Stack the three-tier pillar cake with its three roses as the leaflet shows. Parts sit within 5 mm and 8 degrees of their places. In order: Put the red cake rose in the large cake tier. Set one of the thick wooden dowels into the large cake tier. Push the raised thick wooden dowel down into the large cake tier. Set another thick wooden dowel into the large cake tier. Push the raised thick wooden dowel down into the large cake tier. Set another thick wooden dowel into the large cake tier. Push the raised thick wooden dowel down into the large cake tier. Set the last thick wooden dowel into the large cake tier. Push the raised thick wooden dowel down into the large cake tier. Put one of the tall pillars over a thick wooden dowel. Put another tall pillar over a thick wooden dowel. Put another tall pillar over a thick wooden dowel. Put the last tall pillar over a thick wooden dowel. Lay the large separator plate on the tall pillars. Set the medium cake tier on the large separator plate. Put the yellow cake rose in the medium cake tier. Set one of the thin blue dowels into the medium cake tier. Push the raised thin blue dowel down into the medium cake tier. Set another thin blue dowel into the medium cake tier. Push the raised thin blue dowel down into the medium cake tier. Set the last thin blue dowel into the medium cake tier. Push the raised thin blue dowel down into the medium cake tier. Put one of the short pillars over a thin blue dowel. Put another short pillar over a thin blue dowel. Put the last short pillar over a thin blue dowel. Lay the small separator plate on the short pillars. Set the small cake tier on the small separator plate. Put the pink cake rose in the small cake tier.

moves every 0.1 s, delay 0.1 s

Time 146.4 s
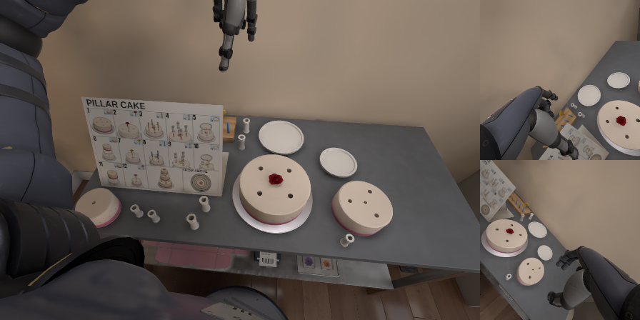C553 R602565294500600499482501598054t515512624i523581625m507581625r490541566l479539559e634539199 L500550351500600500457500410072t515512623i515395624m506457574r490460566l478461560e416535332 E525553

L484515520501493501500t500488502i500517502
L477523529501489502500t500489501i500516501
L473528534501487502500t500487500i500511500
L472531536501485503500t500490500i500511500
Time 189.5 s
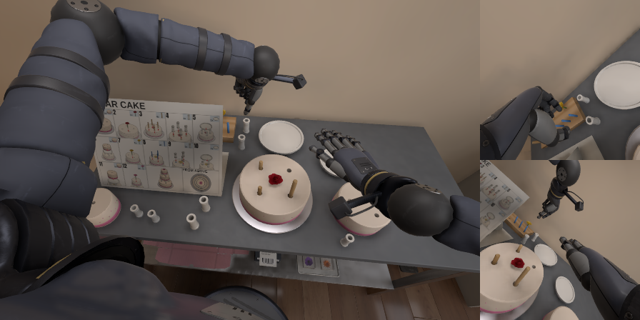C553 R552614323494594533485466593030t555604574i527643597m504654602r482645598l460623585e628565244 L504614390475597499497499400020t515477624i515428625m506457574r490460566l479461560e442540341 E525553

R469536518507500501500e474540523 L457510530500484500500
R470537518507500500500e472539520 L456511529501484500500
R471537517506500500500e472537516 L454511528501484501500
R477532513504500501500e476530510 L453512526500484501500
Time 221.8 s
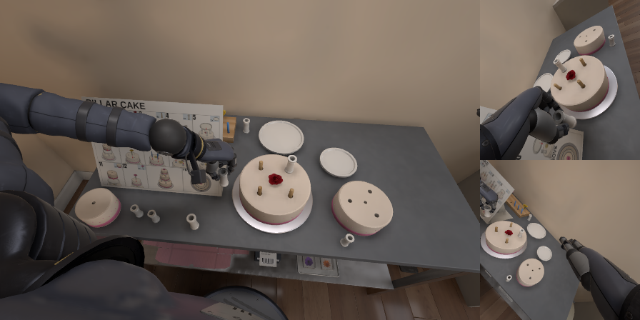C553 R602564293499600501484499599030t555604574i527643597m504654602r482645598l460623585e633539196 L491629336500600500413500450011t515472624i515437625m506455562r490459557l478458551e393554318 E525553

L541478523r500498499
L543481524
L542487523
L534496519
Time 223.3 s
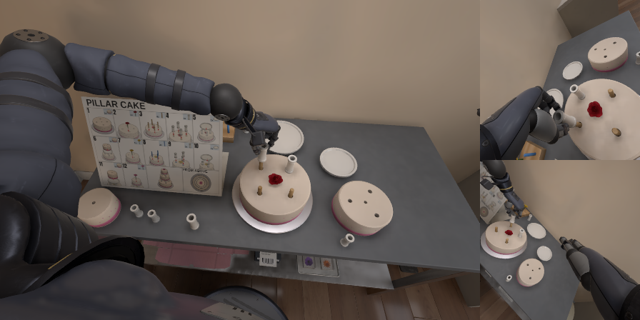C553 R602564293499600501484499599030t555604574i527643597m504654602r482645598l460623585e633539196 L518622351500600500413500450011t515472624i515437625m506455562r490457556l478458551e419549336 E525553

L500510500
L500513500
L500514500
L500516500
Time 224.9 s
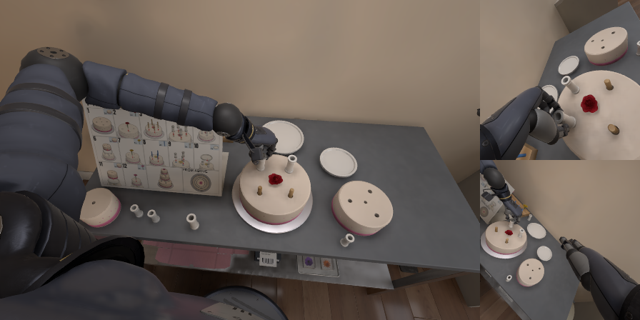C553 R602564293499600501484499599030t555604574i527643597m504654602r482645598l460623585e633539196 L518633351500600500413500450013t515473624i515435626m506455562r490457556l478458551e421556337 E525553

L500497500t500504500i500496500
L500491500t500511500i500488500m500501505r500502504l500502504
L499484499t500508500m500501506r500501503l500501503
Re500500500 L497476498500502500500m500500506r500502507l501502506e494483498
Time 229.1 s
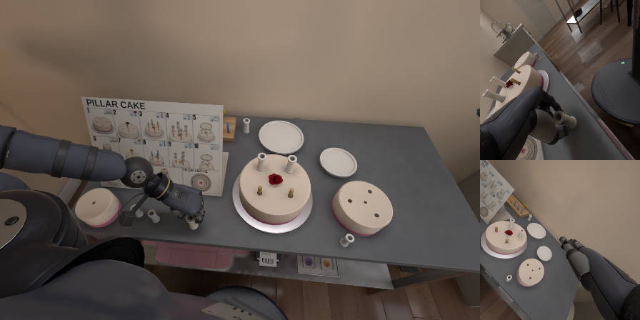C553 R602564293499600501484499599030t555604574i527643597m504654602r482645598l460623585e633539196 L466656312500600500402500521011t515473624i516438625m507456571r490460563l479461557e382558305 E525553

Lm500500497r500500497l501500498
Lm500500497r500500497l500500498
L501498500
L503488501m500500497r500499497l500500498
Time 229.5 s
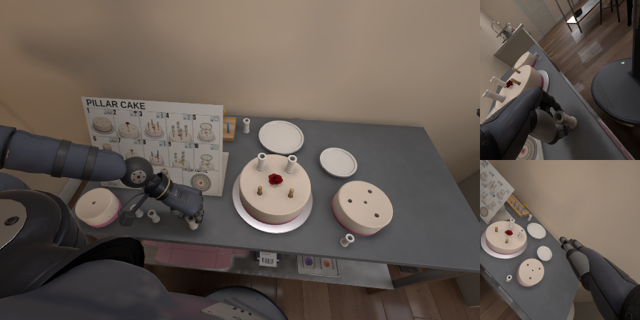C553 R602564293499600501484499599030t555604574i527643597m504654602r482645598l460623585e633539196 L466655312500600500402500521011t515473624i516438626m507456567r490460560l479460554e382558305 E525553

L508475502
L520466503
L532462506m500499498r499499499l500499499
L540462508
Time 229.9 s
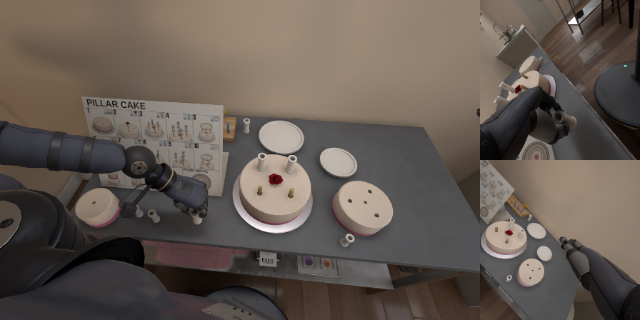C553 R602564293499600501484499599030t555604574i527643597m504654602r482645598l460623585e634539197 L472644313500600500402500521011t515473624i516438626m507456565r490459557l479460553e382557304 E525553

L543464509
L544467509r500499499l500499499
L545469509
L547470509e538491537
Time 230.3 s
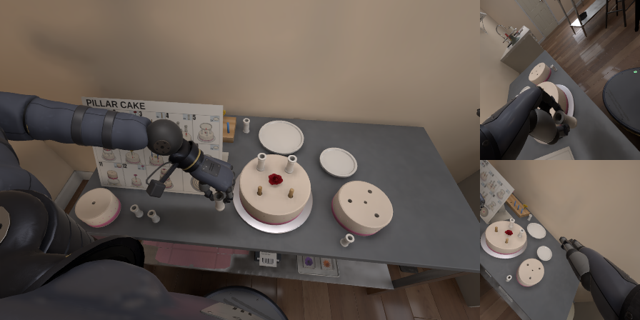C553 R602564293499600501484499599030t555604574i527643597m504654602r482645598l460623585e633539196 L490629317500600500402500521012t515473624i516438626m507455563r490458556l478459552e390557315 E525553

L548472509
L549474509
L549476510
L551480510
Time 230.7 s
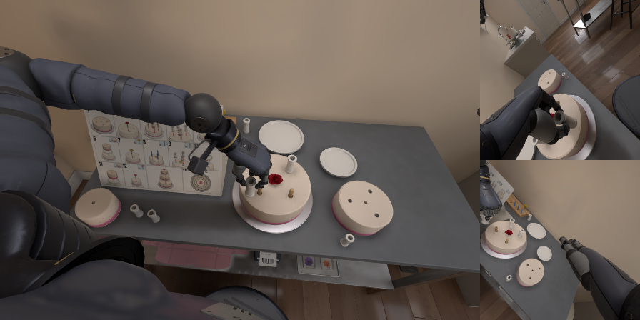C553 R602564293499600501484499599030t555604574i527643597m504654602r482645598l460623585e633539196 L511617321500600500402500521012t515473624i516438626m507455563r490458556l478459551e408553330 E525553

L552486510e551492522
L550497510500501500500e551497518
L545508509e545504514
L530519506e532510508
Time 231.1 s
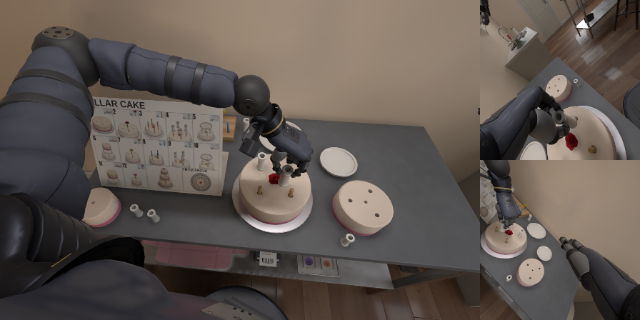C553 R602564293499600501484499599030t555604574i527643597m504654602r482645598l460623585e633539197 L532613325499600500402499522012t515473624i516438626m507455563r490458556l478459551e429550340 E525553

L515525503e518513503
L504519501e506511501
Le502504500
hold
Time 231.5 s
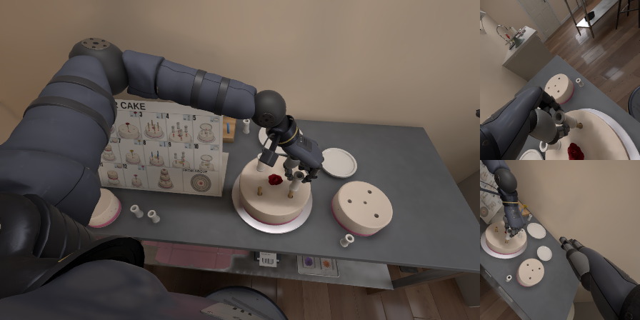C553 R602564293499600501484499599030t555604574i527643597m504654602r482645598l460623585e634539196 L539622326499600500402499522012t515473624i516438626m507455563r490458556l478459551e439554342 E525553

hold
hold
hold
hold
L499505500500500499500
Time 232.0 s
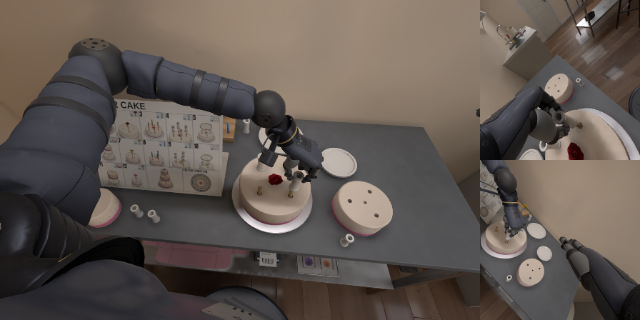C553 R602564293499600501484499599030t555604574i527643597m504654602r482645598l460623585e633539196 L539622326500600500402500521012t515473624i516438626m507455563r490458556l478459551e439555342 E525553

L498510500500500498500
L499513500
L499514500
L500516500
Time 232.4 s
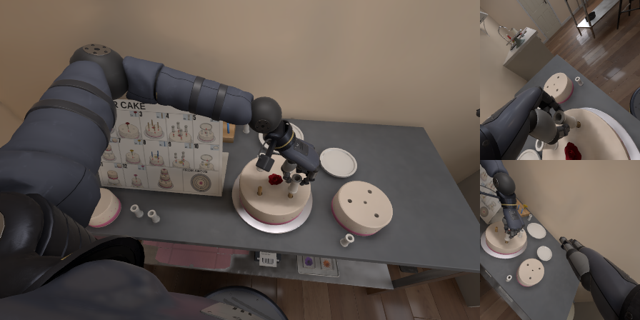C553 R602564293499600501484499599030t555604574i527643597m504654602r482645598l460623585e634539196 L538626326501600500402501521012t515473624i516438626m507455563r490458556l478459551e438557341 E525553

L500517500
L500516500e503506500
L500513500e503505500
L500507500501500499500e501502500
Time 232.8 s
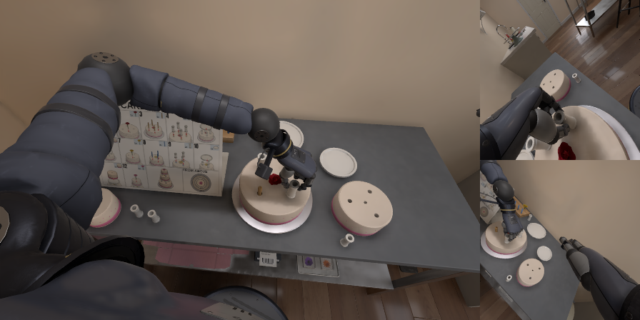C553 R602564293499600501484499599030t555604574i527643597m504654602r482645598l460623585e633539196 L538633326501600500402501521012t515473624i516438626m507455563r490458556l478459551e439560341 E525553

hold
hold
hold
Lt500491498i501509497r500499500
L500499500t500497499i500503499
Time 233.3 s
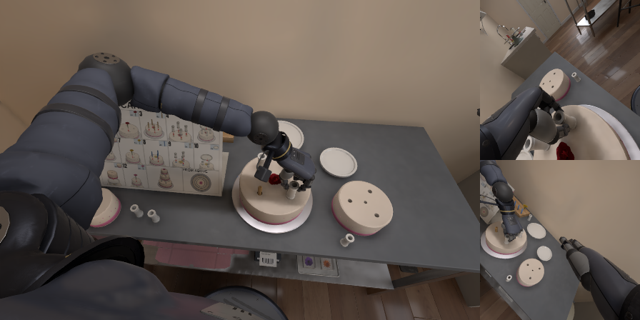C553 R602564293499600501484499599030t555604574i527643597m504654602r482645598l460623585e633539197 L538634326502600501402502522012t515473624i516438626m507455563r490458556l478459551e439561341 E525553

Lt500501500i500499500r500501500
L500498500t500502500i500498500r500501500
L500498500t500503500i500497500
L500496500t500504500i500496500
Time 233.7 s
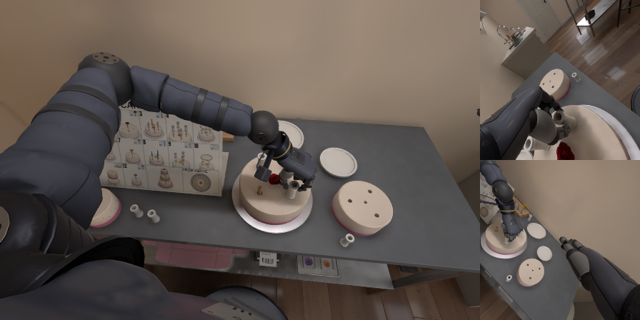C553 R602564293499600501484499599030t555604574i527643597m504654602r482645598l460623585e633539196 L538633326502600501402502521015t515475624i516436626m507455563r490459556l478459551e439561341 E525553

L500490500t500511500i500487500m500502503r500500503l500500503
L499482501500499500500t500508500m500502507r500501503l500501503
L497474504500495500500t500505500m500501509r500501507l501502506
L494470508501490500500
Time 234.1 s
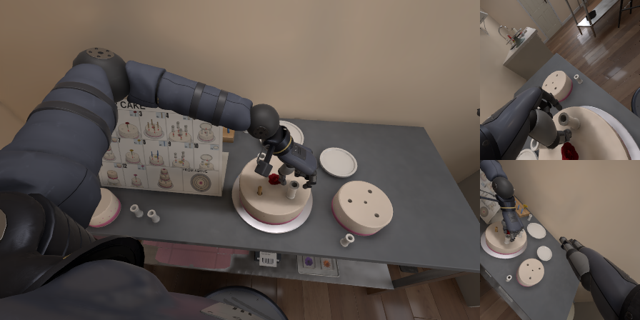C553 R602564293499600501484499599030t555604574i527643597m504654602r482645598l460623585e633539196 L538628327502600501402502520029t515484624i515424626m507457568r490459559l478459554e438559341 E525553

L489472514501485500500m500499504l500500503
L485477519502482500500r500500502l500500502
L484481521502481501500m499500502r500500502l500500502
L485484521502482501500r500500502e485489496
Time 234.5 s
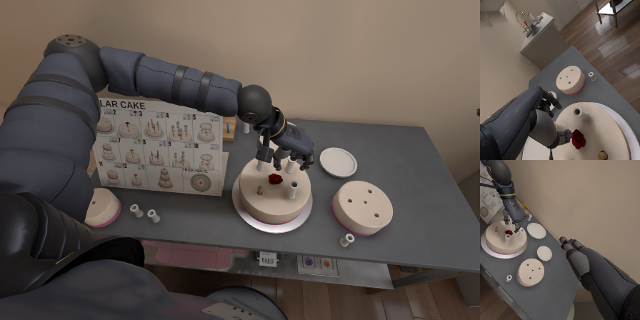C553 R602564293499600501484499599030t555604574i527643597m504654602r482645598l460623585e633539197 L533617333502600503400502497030t515484624i515423626m507456573r490460564l478460558e431553340 E525553

Re500501501 L485487520502482501500m500500501e486490496
L484488521502481500500r500500501
L484490521501481501500
L484488523502481501500
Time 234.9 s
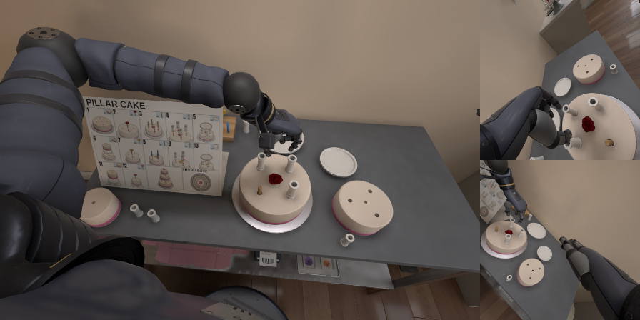C553 R602564293499600501484499599030t555604574i527643597m504654602r482645598l460623585e633539197 L526611342500600506405502470030t515484624i516422626m506456574r490460566l478461559e425549338 E525553

L482490524502482501500
L482491524502482501500
L483494523501484501500
L486497520501488501500
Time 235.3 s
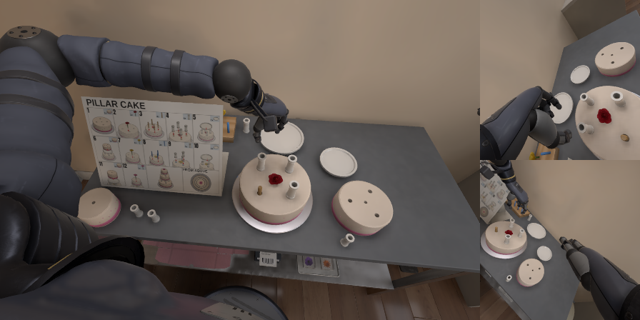C553 R602564293499600501484499599030t555604574i527643597m504654602r482645598l460623585e634539197 L519607353496600508416501446030t515484624i516422626m506456574r490460566l478461559e420548336 E525553

L491500512501494501500
hold
hold
L501500499500500500500
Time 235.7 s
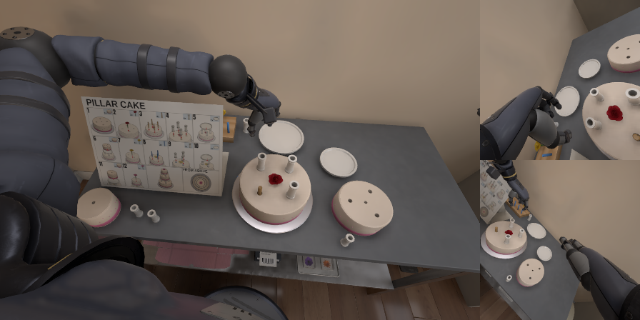C553 R602564293499600501484499599030t555604574i527643597m504654602r482645598l460623585e634539197 L516607357495600508421501439030t515484624i516422626m506456574r490460566l478461559e418548335 E525553

hold
B500500498
B500500488
B500500471
